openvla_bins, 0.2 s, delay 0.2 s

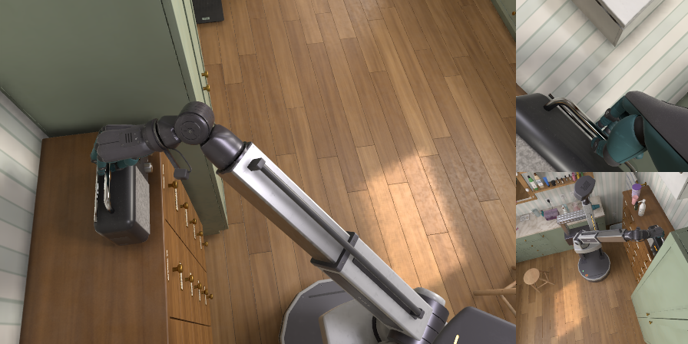R -320 -9 760, -57 37 73, -80 -4 -60, 2, tips 15 38 122, 24 58 122, 6 53 123, -9 31 78, -18 32 70. Camera 2205, 1 -42 -91

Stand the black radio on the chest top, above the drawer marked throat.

127 127 123 128 128 128 0 128 131 125 127 126 127 128 126 127 128 127 126 128 129 126
